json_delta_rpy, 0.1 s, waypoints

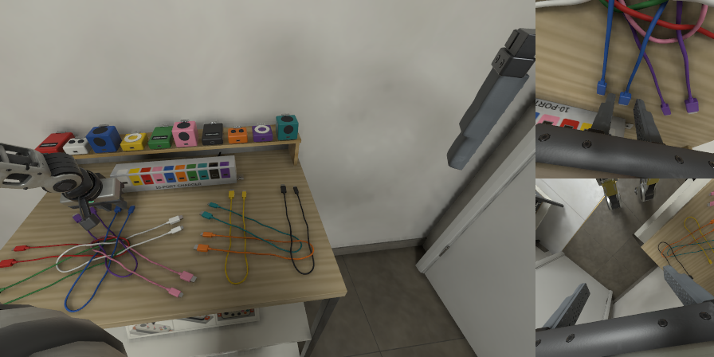R 326 -102 392, 0 0 -100, 0 100 0, 110. L 325 588 24, 33 24 -91, -59 80 0, 29. Base. Head 25 42. Camera 116 35 504, 67 31 -67, 42 -91 0

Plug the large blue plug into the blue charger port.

{"right": {"position": {"x": 0.0, "y": -0.4, "z": -0.6}}, "left": {"position": {"x": 0.4, "y": 0.4, "z": -4.1}, "rotation": {"roll": 0.2, "pitch": -0.1, "yaw": 0.1}}, "base": {"forward": 0.1, "left": -0.1, "turn_left": 0.0}, "head": {"pan": -0.6, "tilt": -0.2}}
